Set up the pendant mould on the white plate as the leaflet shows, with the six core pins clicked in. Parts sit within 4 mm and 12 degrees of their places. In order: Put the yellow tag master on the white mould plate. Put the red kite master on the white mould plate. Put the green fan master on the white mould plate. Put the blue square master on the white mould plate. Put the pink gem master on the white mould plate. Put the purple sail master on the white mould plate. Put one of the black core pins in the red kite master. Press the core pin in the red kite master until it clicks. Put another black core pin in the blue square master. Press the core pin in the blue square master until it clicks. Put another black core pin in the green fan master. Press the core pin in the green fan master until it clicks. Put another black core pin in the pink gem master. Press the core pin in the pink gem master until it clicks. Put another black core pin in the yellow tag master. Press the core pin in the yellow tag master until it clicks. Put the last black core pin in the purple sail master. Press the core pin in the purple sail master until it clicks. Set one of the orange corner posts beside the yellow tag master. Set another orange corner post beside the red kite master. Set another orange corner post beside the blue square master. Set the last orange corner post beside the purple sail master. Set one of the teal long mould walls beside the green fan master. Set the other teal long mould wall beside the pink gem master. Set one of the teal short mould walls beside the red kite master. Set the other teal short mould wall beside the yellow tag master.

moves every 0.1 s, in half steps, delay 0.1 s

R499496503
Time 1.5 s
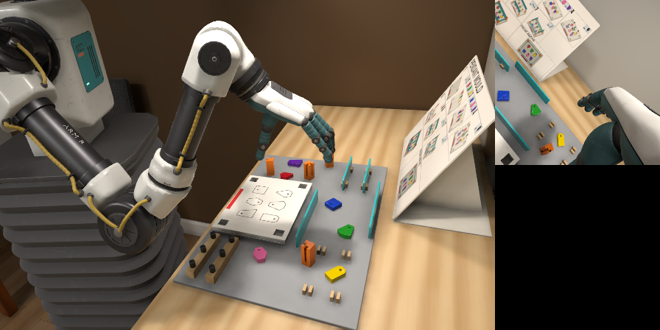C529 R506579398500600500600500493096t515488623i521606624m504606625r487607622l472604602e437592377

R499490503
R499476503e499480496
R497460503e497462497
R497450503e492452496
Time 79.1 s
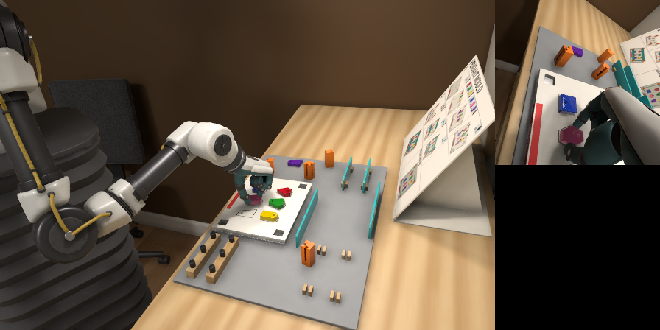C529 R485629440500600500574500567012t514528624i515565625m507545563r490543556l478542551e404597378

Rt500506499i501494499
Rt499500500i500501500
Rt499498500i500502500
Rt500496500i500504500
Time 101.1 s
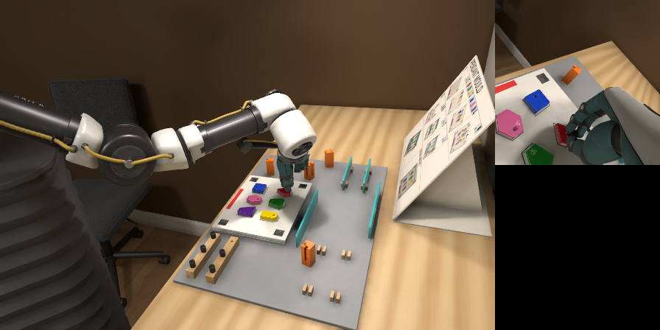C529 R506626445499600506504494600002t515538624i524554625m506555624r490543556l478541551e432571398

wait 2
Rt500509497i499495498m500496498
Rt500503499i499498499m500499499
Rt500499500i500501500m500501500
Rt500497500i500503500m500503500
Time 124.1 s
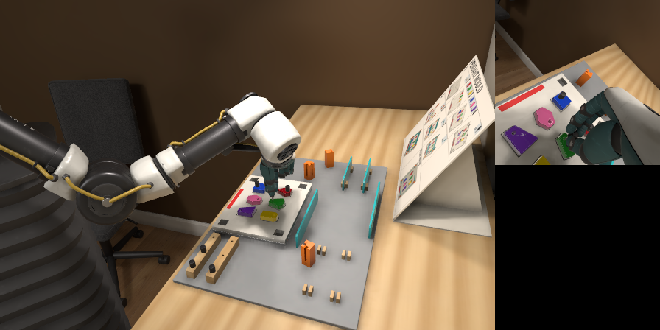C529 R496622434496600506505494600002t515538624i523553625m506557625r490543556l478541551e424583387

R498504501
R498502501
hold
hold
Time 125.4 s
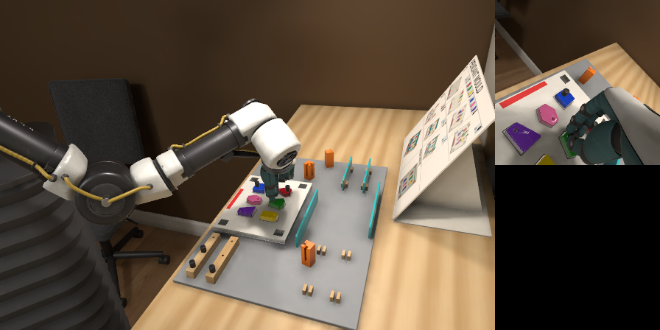C529 R496625434497600506505494600002t515538624i523553625m506557625r490543556l478541551e423583387

hold
hold
R496496501500500500500t500506498i500497499m500496498
Rt500501500i500499500m500499500
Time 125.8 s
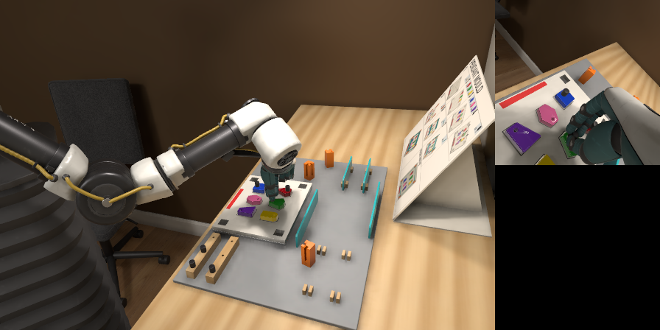C529 R496625434496600506505494600002t515538624i523553625m506557625r490543556l478541551e423583387

Rt500498500i500502500m500502500
R498496501t500496500i500504500m500504500
Rt500493500i500511500m500507500r500499502l500499502
Rt500493500i500511499m500507499r500497503l500499504
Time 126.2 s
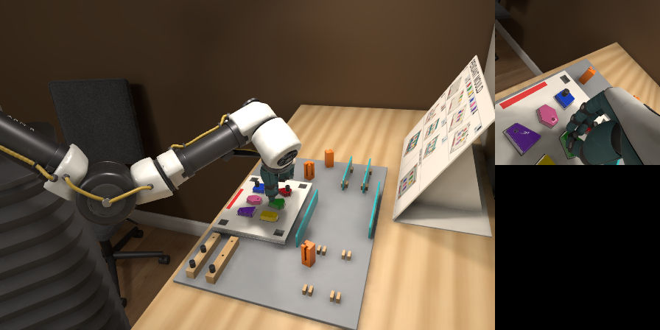C529 R496625434496600506505494600008t515535624i524556626m506560626r490543556l478541551e423583387

Rt500496500i500507500m500503500r500499505l500499503
Ri500502500r500499503l501499505
Ri500499500l501499504
Rm501499500r500499505l501499504
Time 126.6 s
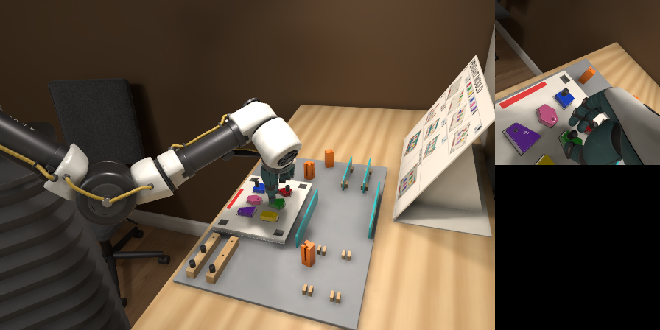C529 R496625434496600506505494600020t515530624i524565625m506565625r490541561l478540556e423583387

Ri500499500
Rr500500504
hold
Rr500500501
R498484501
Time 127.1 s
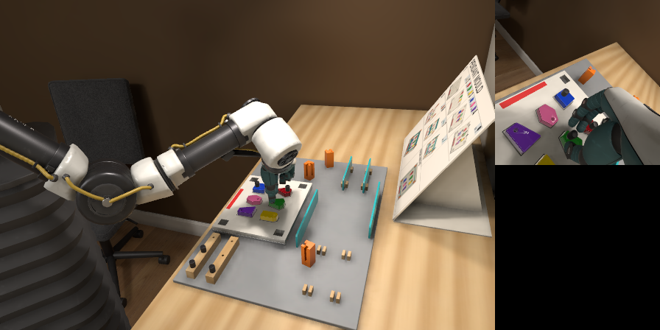C529 R496625434496600506505494600019t515530624i524564625m507564625r490540566l479539559e423583387

R496474501
R497472505
R497482509497500499500
R498488520492500496500
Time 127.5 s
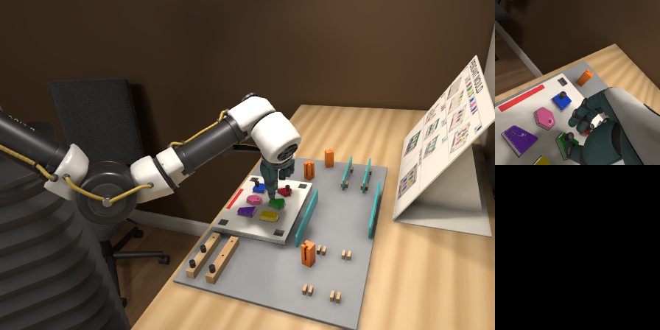C529 R496622435496600506505494600019t515530624i524564625m507564625r490540566l479539559e424583387

R497494528490500495500
R496500527492500494500
R497506516
R497508505
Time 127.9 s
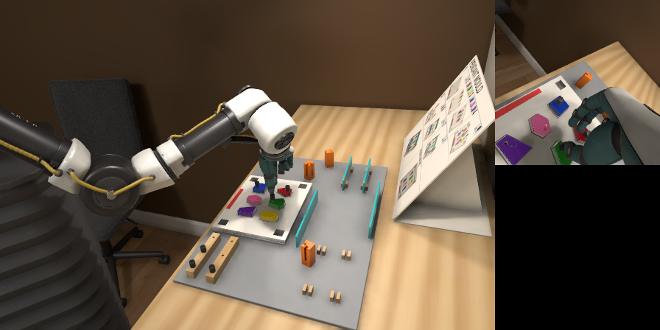C529 R496621439499600501505499600019t515530624i524564625m507564625r490540566l479539559e423582392

R498510501
R497512499
R496518499
R496524499
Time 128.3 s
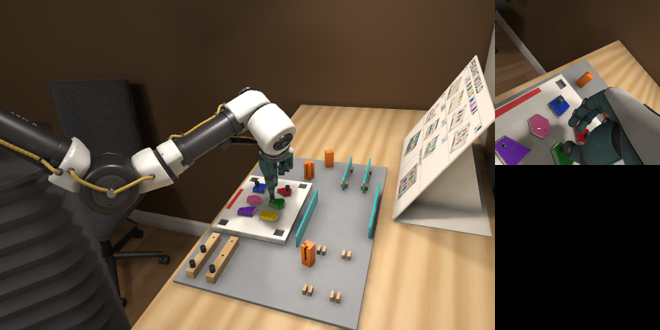C529 R496623439500600500505500600019t516530624i524564625m507564625r490540566l479539559e423582393

R496530499
R496528501500500500500t498498501
hold
Rt497497502
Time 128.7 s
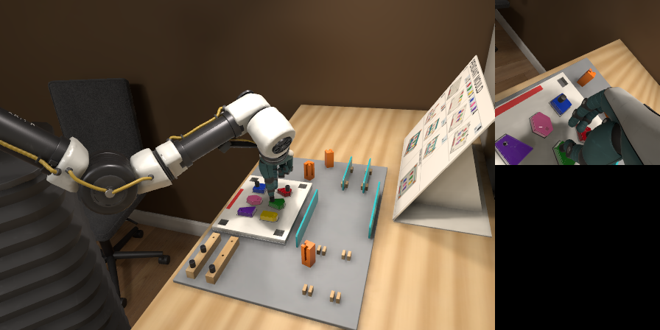C529 R496624439500600500505500600018t517531623i524564625m507564625r490540566l479539559e423582393

R496522499
R496522499501500502500
R496514499t496497501
R496500499t496496501
R491482492
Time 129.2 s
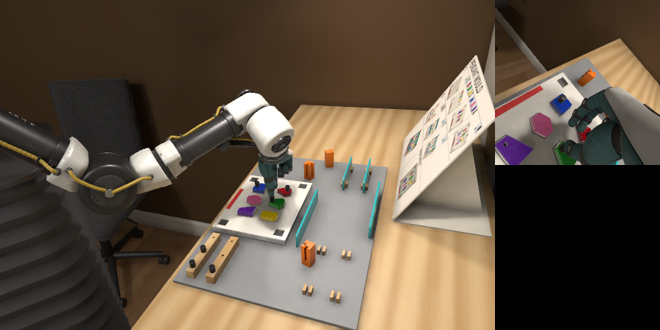C529 R496624439500600499505501600018t515531625i524564625m507564625r490540566l479539559e423583393

R481460481
R459454459t501500500
R431470433t502502499
R411488412
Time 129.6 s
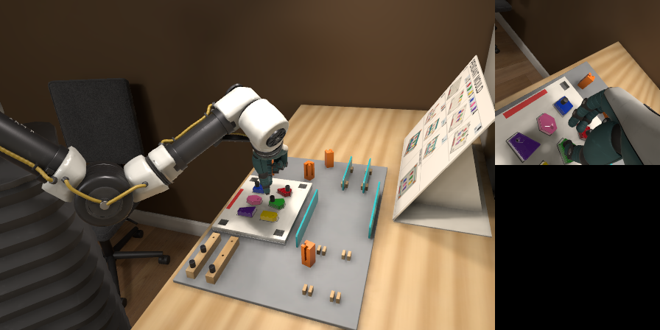C529 R491618434500600500505500600021t513528625i524564625m507564625r490540566l479539559e420586389

R407496405
R409498404
R409500404
R412500409
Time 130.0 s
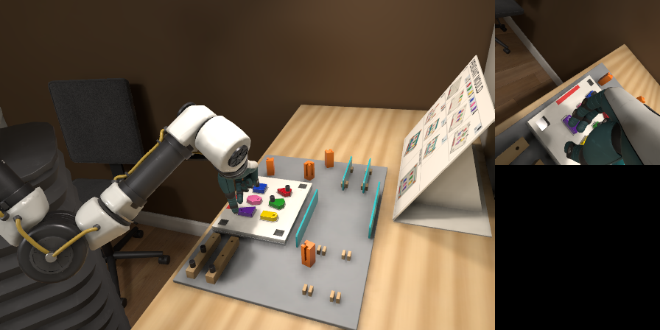C529 R473618415501600500505500600019t514530624i524564625m507564625r490540566l479539559e407594365

R416502414
R434512436
R458528462
R480538486
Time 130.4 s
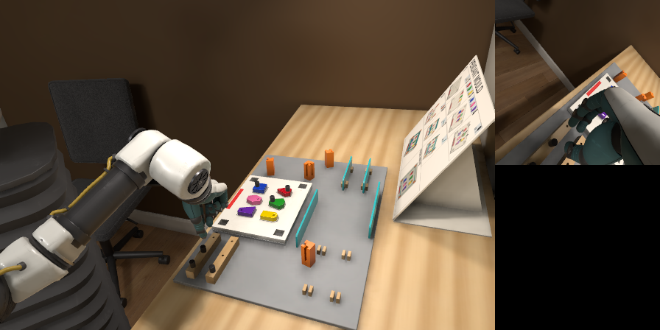C529 R459619399500600500505500600019t514530624i524564625m507564625r490540566l479539559e397586333

R495540497
R501536502
R501530502
R498520501
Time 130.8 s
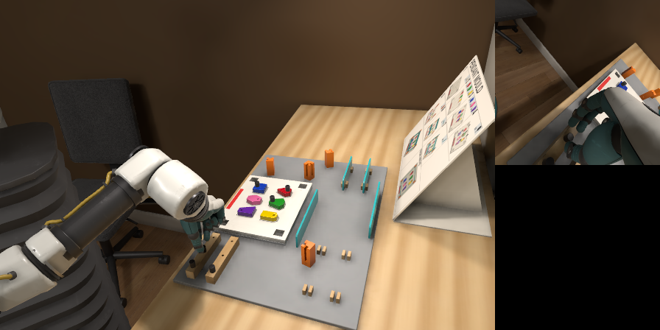C529 R457627398500600500505500600019t514530624i524564625m507564625r490540566l479539559e392587332

R498508501
hold
hold
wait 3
R501498504
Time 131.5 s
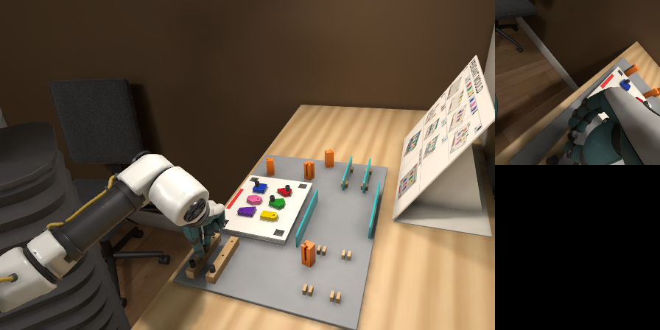C529 R457629398500600500505500600019t514530624i524564625m507564625r490540566l479539559e391588333

hold
R501498504
hold
hold
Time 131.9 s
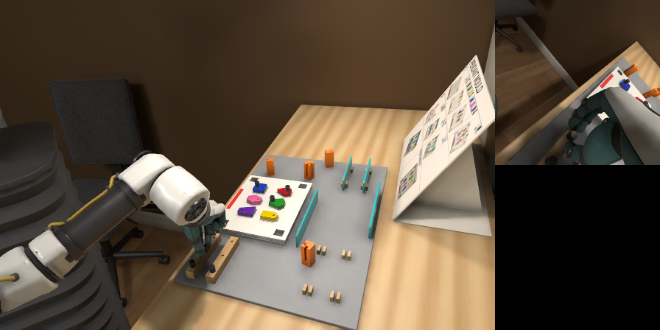C529 R458629398500600500505500600019t514530624i524564625m507564625r490540566l479539559e391588334

hold
Rt501505500i500495500m500495500
hold
Rt500505500i500495500m500494500
Rt500505500i500495500m500494500
Rt500504500i500495500m500494500
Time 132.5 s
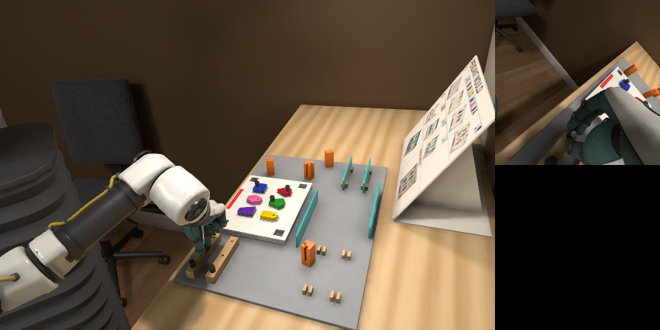C529 R458629398500600500505500600010t515534624i524559625m507559625r490540566l479539559e391588334

Rt500501500i500495500m500494500
Rt500504499i499498499m499498499
Rt501510496i499497498m499497497r500500498l500500499
Rt501516495i499496498m499496497r500500497l501500497
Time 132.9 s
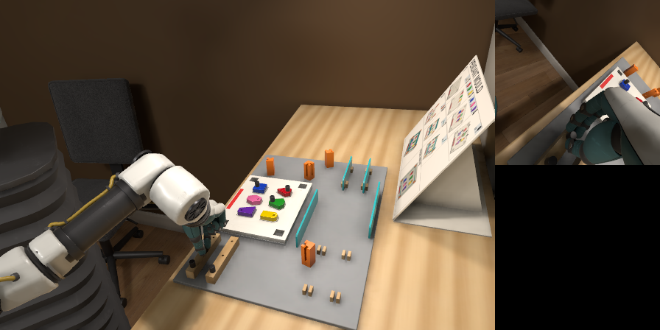C529 R458629398500600500505500600005t515535625i524555626m507554626r490540566l479539559e391588334

Rt501515495i499494498m500495497
R499488503t501512496i498492498m500495498r500500497l501501497
R499470503i498491497r500500497l501500497
R502450506
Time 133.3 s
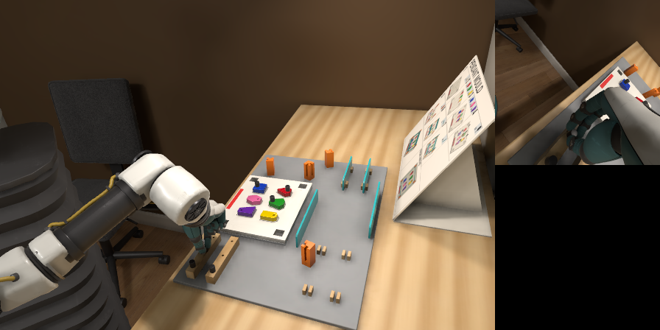C529 R458629398500600500505500600002t515539624i524557626m506555625r490540563l479539556e391588334

R506440513r500500497l500500498
R522448535
R544468568
R559486594r500501498l500501498
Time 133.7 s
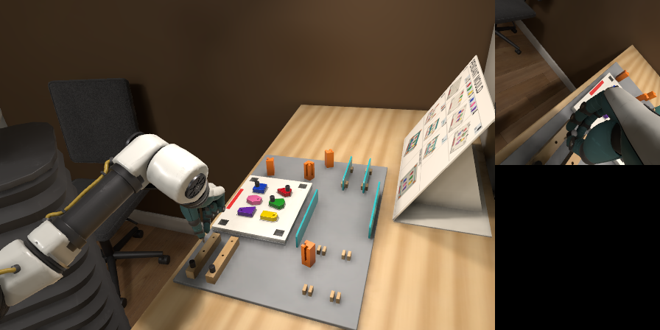C529 R459619401500600500505500600002t515538624i524556626m506554625r490540559l479540553e396586334

R565494605
R565498607
R564498603r499501499l500501499
R557498595
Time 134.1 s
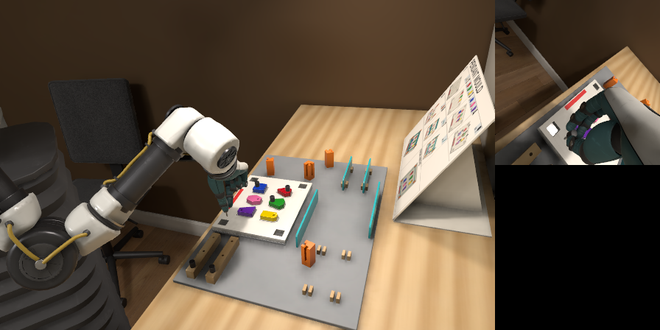C529 R472618420499600500505500600002t515538624i524556626m506554625r491541557l479540552e405595367

R552498586
R539506567499500498500r500501499
R525516542
R511520520
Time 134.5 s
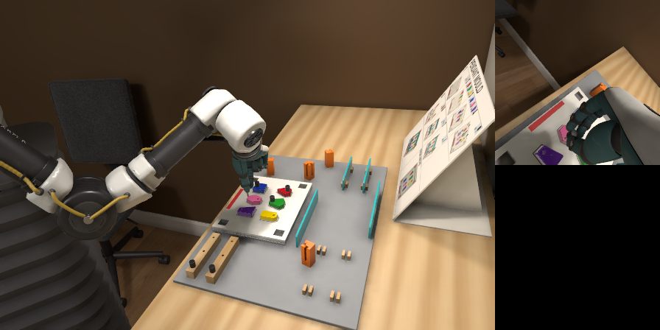C529 R483618437499600500505500600002t515538624i524556626m506554625r490542557l478541551e412590389

hold
hold
hold
hold
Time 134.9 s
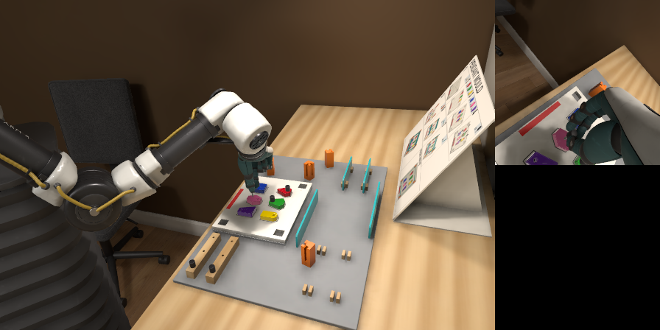C529 R484621439500600500505500600002t515538624i524556626m506554625r490542556l478541551e413590391

hold
hold
hold
R496498499
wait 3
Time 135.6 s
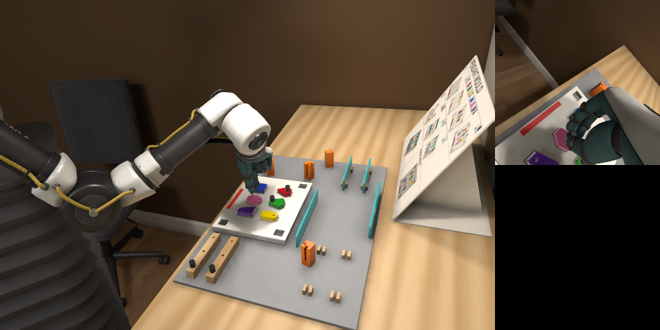C529 R484621439500600500505500600002t515538624i524556626m506554625r490542556l478541551e413590391

R506496500504500501500i497491496m500496498r500501499
R514496497509500501500
R517496494509500501500
R511498496507500502500
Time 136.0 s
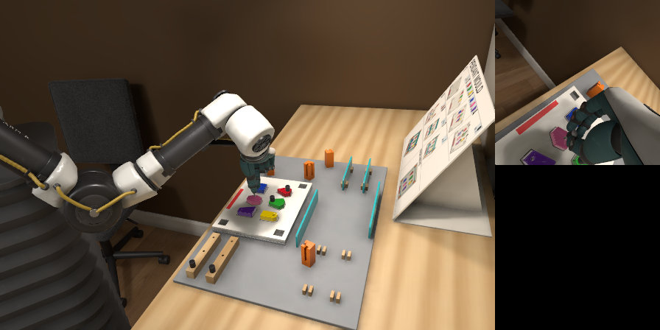C529 R486621439499600503505497600002t515538624i523556625m506554625r490543556l478541551e414589390

R504498499
R498500501
R496502501
R496504501
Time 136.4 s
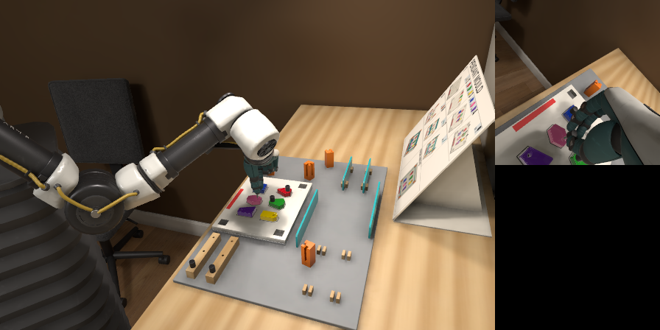C529 R487622438498600506505494600002t515538624i523556625m506554625r490543556l478541551e416589388

R498506501
R498506501
hold
hold
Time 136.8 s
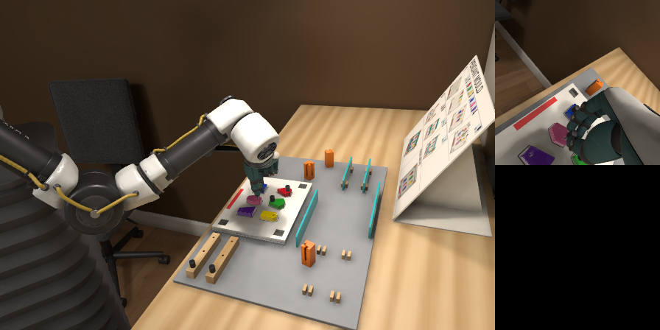C529 R487623438498600506505494600002t515538624i523556625m506554625r490543556l478541551e415589388

hold
hold
R496502501
R496508501
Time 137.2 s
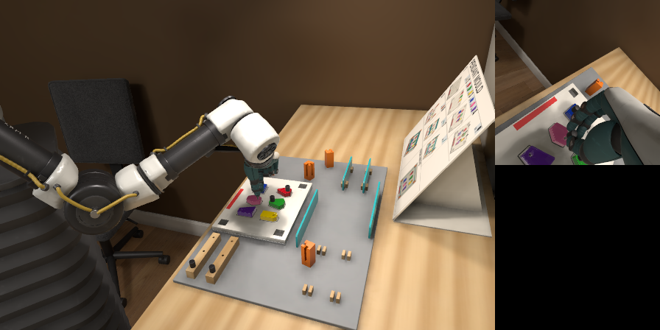C529 R487624438498600506505494600002t515538624i523556625m506554625r490543556l478541551e415589388

R496514501
R496518499
R496516499
hold
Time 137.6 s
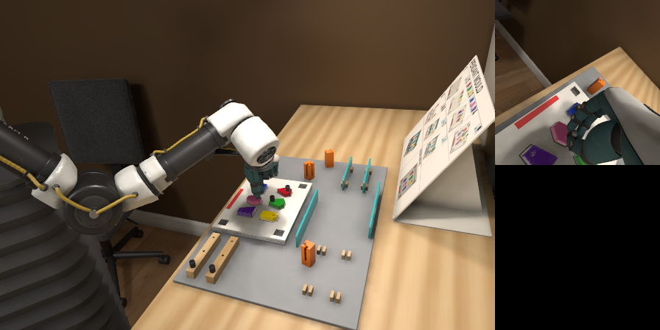C529 R487626438499600506505494600002t515538624i523556625m506554625r490543556l478541551e415589388

R497500499
R496496499
R496494501
hold
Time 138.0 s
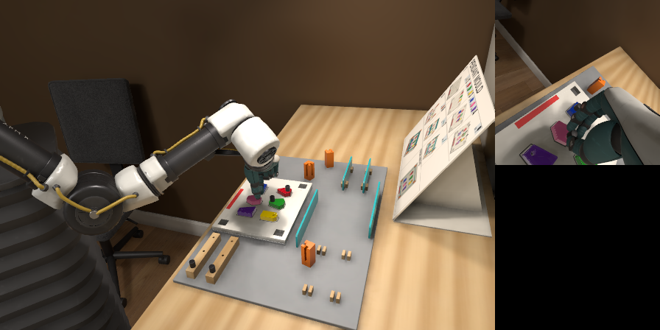C529 R487625438499600506505494600002t515538624i523556625m506554625r490543556l478541551e415589388

hold
Rt500506498i499495498m500498499
Rt501500500i500499500m500499500
Rt500498500i500502500m500502500
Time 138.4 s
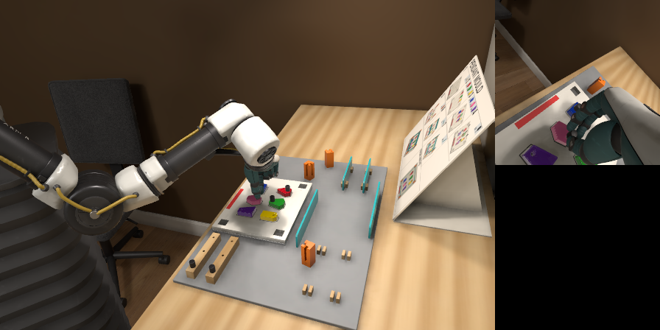C529 R487625438498600506505495600003t515537624i523557625m506554625r490543556l478541551e415589388

R498496501t500496500i500504500m500505500
Rt500493500i500507500m500510500r500499502l500499502
Ri500507500m500510500r500498506l501497503
Rt500496500i500503500m500505500r500499504l500498505
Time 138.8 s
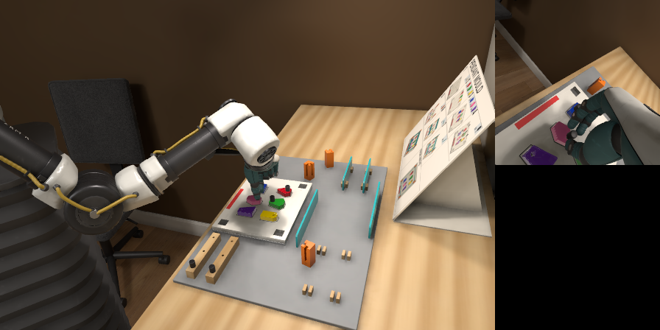C529 R487625438498600506505494600015t515532624i524562625m506561625r490542557l478541552e415589388

Rt500499500r500497504
Rr500499505l500500502
Rl501500502
Rr500501504
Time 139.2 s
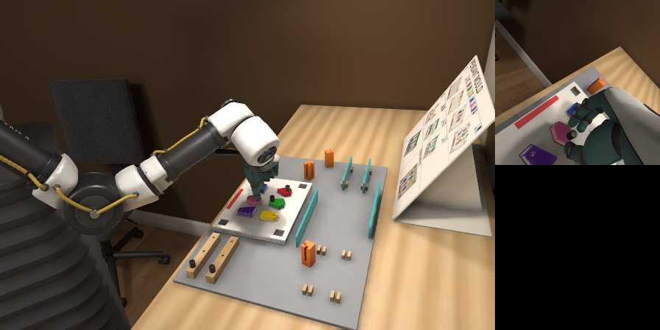C529 R487625438498600506505494600020t515529624i524564625m506564625r490540563l478539556e415589388

Rl500500502
Rl500500502
R496494501
R496484501
R496472501
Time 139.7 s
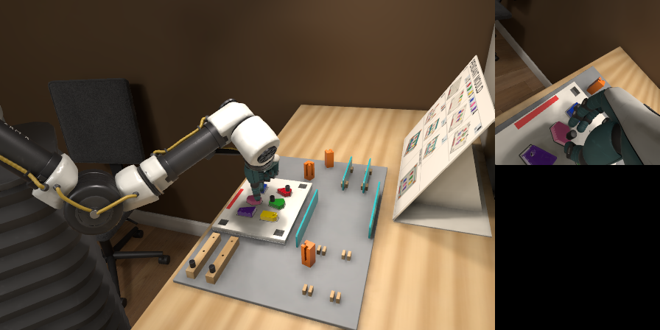C529 R487625438498600506505494600020t515529624i524564625m506564625r490540566l479539559e415589388

R497472505
R499480509497500499500
R498488520495500497500
R498494526491500497500
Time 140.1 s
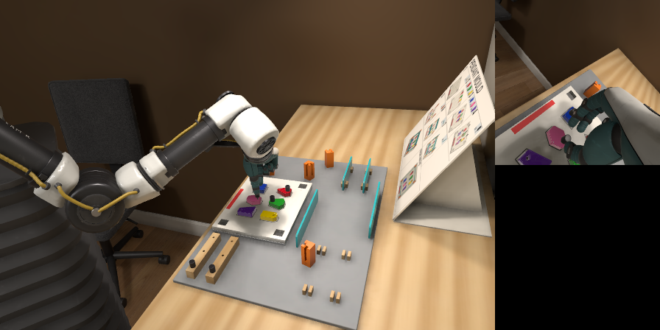C529 R487621439499600505505495600020t515529624i524564625m506564625r490540566l479539559e416589389

R498500524
R496504514496500499500
R497508505
R498510501
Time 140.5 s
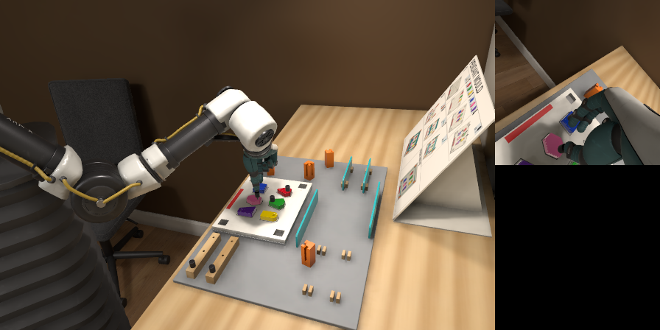C529 R487622443500600501505499600019t515530624i524564625m506564625r490540566l479539559e415587394

R497514499
R496518499
R496524501
R496530501
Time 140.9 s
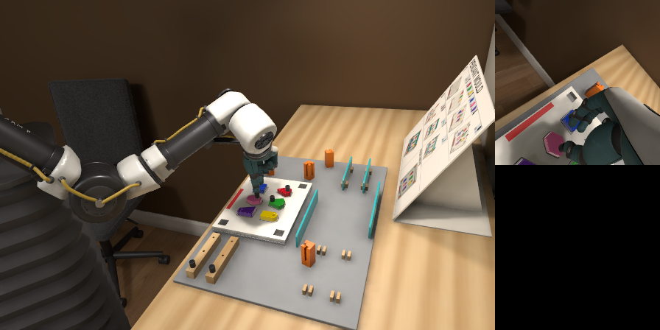C529 R487623443500600501505499600019t516530624i524564625m506564625r490540566l479539559e415587395

hold
hold
R496520501t499499501
hold
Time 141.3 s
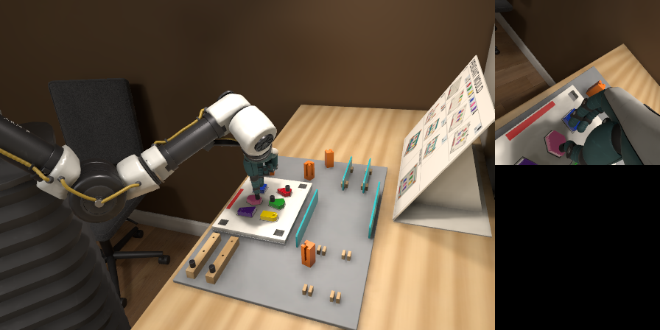C529 R487624443501600500505500600018t516531624i524564625m506564625r490540566l479539559e415587395

hold
R496506501501500502500
R496490499t499498501
R492468488500498500500
R485452469502494499500
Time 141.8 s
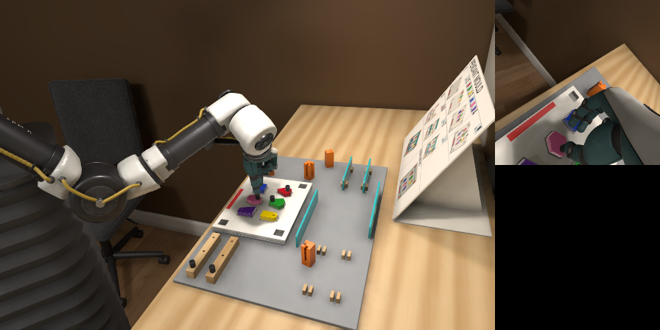C529 R487623443500600500505500600020t514529625i524564625m506564625r490540566l479539559e415588395

R470460436502488499500t501500500
R457480405500484500500t501501500
R452494388500482500500
R452498383500480500500
